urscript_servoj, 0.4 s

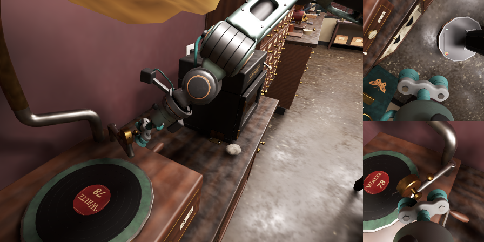R joints 114 30 37 82 37 17 146, 739 -359 240, 68 -22 -70, -14 -98 17, 40. L joints 140 -5 63 93 52 -47 84, 453 -62 402, 1 -3 -100, -94 33 -2, 40. Torso joints 760. Camera 745 40 539, -21 -80 -56, -97 23 4
servoj([1.9966, 0.5289, 0.6502, 1.4392, 0.6478, 0.2970, 2.5553]) # right
rq_move(0) # right
servoj([2.4459, -0.0866, 1.1019, 1.6285, 0.9078, -0.8195, 1.4629]) # left
rq_move(0) # left
set_torso([0.760])

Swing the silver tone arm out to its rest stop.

servoj([1.9003, 0.3979, 0.7167, 1.4120, 0.7270, 0.3650, 2.7230]) # right
servoj([2.4444, -0.0869, 1.0993, 1.6257, 0.9072, -0.8203, 1.4603]) # left
